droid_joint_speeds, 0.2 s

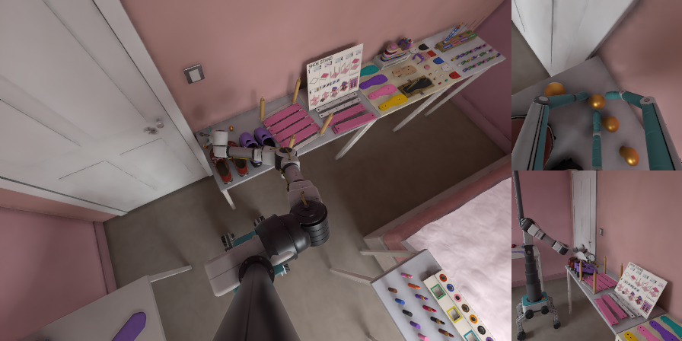R joints 50 22 -78 73 23 -50 127, 772 -69 27, 61 10 -79, 42 -88 21, 40, tips 0 -27 200, 23 13 199, -23 14 199. Torso joints 431. Base. Camera 34 -30 1170, 32 -16 -93, -44 -90 0

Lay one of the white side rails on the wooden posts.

[0.01, 0.23, 0.00, 0.52, -0.01, -0.28, 0.12, 0.76, 0.000, -0.005, 0.002, 0.000, 0.000, 0.000, 0.000, 0.000, 0.000, -0.001, 0.000, 0.000, 0.00]
